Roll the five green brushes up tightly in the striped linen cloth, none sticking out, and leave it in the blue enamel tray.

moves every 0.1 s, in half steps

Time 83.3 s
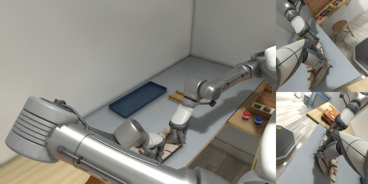C532 R538675431501600501431501428000t517542635i526554636m509554636r488547560e634616482 L510674402500600500431499428000t517459635i525446636m504448636r489454560e455569330

Rt503522492 Lt502479492
Rt503522492 Lt502479492
Rt503522492 Lt502479492
Rt503522492 Lt502479492
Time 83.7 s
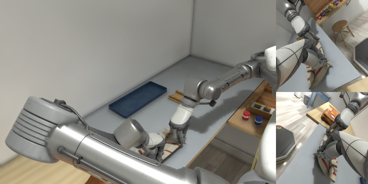C532 R538675431501600501431501428000t517542635i526554636m509554636r488547560e634616482 L510674402500600500431499428000t517459635i525446636m504448636r489454560e455569330

Rt503522492 Lt502479492
Rt503522492 Lt502479492
Rt503522492 Lt502479492
Rt503522492 Lt502479492
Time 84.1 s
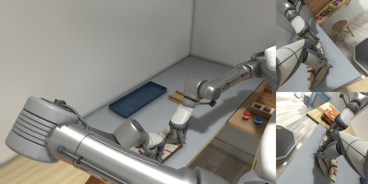C532 R538675431501600501431501428000t517542635i526554636m509554636r488547560e634616482 L510674402500600500431499428000t517459635i525446636m504448636r489454560e455569330

R493482505t503522492 L491482506t502479492
R480460519t503522492 L477460518t502479492
R462446535497500497500t503522492 L460446534497500497500t502479492
R449446549492500490500t503522492 L448446547492500490500t502479492
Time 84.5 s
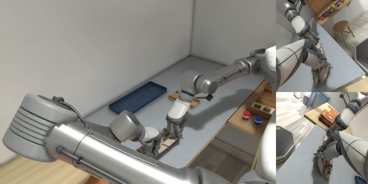C532 R534668435501600500431501428000t517542635i526554636m509554636r488547560e631613484 L506668406500600499431499428000t517459635i525446636m504448636r489454560e456566329

R437458558488500486500t503522492 L437458558488500487500t502479492
R432474562488500486500t503522492 L431474563488500486500t502479492
R432496562488500487500t503522492 L431498565488500486500t502479492
R436518561488500487500t503522492 L434522561487500488500t502479492
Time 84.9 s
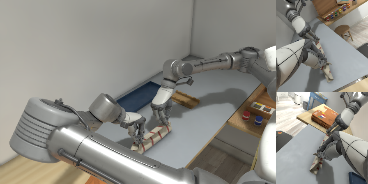C532 R520663447511599491431501428000t517542635i526554636m509554636r488547560e616612485 L492662419511599490431500428000t517459635i525446636m504448636r489454560e456572334

R446546552488500486500t503522492 L445546551487500488500t502479492
R458566541488502486500t503522492 L456566540488498487500t502479492
R472570527490502487500t503522492 L470572527488498487500t502479492
R483560516490500487500t503522492 L483562516489500489500t502479492
